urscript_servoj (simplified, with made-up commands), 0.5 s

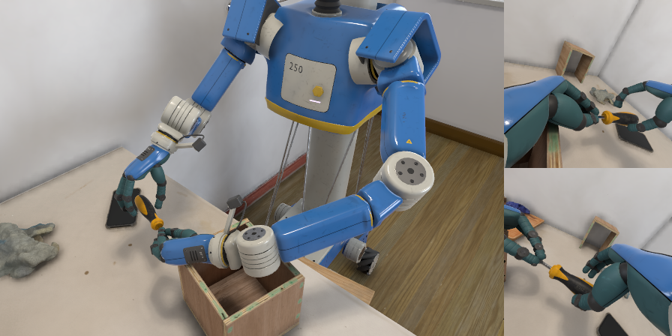R joints 34 21 -24 108 4 -86 58, 642 -98 863, 27 19 -94, 93 -30 21, 45, tips 15 16 124, 23 76 125, 6 76 125. L joints 54 38 -55 65 137 -37 -4, 670 1 859, -28 -88 -38, -95 31 -2, 0, tips 16 -40 125, 24 -50 125, 6 -53 126. Torso joints 517. Base. Camera 1004 482 1443, -64 -49 -59, -61 79 0
right: servoj([0.5855, 0.3615, -0.4212, 1.8769, 0.0694, -1.4947, 1.0124])
right: rq_move(135)
right: set_thumb([0.015, 0.016, 0.124])
right: set_index([0.023, 0.076, 0.125])
right: set_middle([0.006, 0.076, 0.125])
left: servoj([0.9405, 0.6583, -0.9563, 1.1358, 2.3880, -0.6423, -0.0665])
left: rq_move(255)
left: set_thumb([0.016, -0.040, 0.125])
left: set_index([0.024, -0.050, 0.125])
left: set_middle([0.006, -0.053, 0.126])
set_torso([0.517])
set_base([0.000, 0.000, 0.0000])

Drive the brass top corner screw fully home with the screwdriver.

right: servoj([0.3339, 0.4084, -0.6482, 1.9054, -0.8102, -0.9861, 1.3798])
right: set_index([0.024, 0.076, 0.125])
right: set_middle([0.006, 0.077, 0.125])
left: servoj([0.9194, 0.6356, -0.9355, 1.1084, 2.4113, -0.6613, -0.0852])
left: rq_move(254)
left: set_thumb([0.016, -0.046, 0.123])
left: set_index([0.023, -0.049, 0.124])
left: set_middle([0.007, -0.049, 0.124])
set_base([0.000, 0.000, 0.0001])
